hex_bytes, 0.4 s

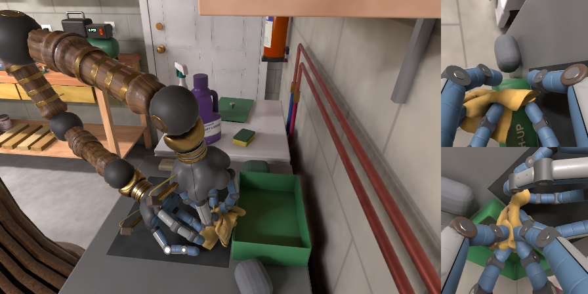R -14 461 482, 22 96 19, 4 -21 98, 10, tips 0 -23 176, 12 -5 180, 4 7 177, -15 -3 178. L -48 550 474, 81 31 -49, -56 67 -49, 55, tips 0 37 179, 37 0 179, 0 -37 179, -37 0 179. Base. Camera 610, 0 52 85, 100 0 0

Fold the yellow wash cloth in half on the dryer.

800800800800800800FFF8008008008008008008008008008008008008077FD81B800800800B7C80080080080080080080D8037FF800800800800800800
